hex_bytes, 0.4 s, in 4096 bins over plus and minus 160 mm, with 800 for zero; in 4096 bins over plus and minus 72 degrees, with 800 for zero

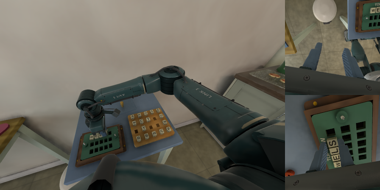R -189 441 238, 1 100 -1, 30 -1 -95, 24. L -411 215 117, -1 100 0, 100 1 -3, 44. Base. Camera 498, 0 65 76, 100 0 0

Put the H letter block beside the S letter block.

AF78EC6EA800800800B908008008008008008009A2800800800
